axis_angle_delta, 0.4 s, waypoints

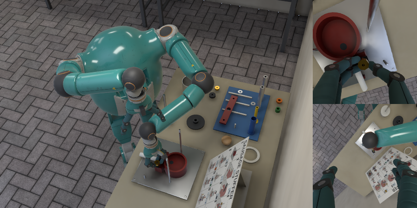R 501 -66 451, 0 0 -100, 0 100 0, 126, tips 0 -75 146, 12 74 147, -12 74 147. L 454 -34 78, 6 3 -100, 36 -93 -1, 15, tips 0 15 145, 12 -18 146, -12 -15 146. Base. Camera 1247 -220 1463, -61 18 -77, 38 92 -10

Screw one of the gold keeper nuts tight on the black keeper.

right position: 0.0 0.0 0.0
left position: -0.1 0.0 0.1; rotation: 0.06 0.02 -1.00 50.7; gripper: 0.0; thumb: 0.0 -1.8 -0.8; index: 0.0 1.6 -0.6; middle: 0.0 1.4 -0.5
base: 0.0 0.0 0.0
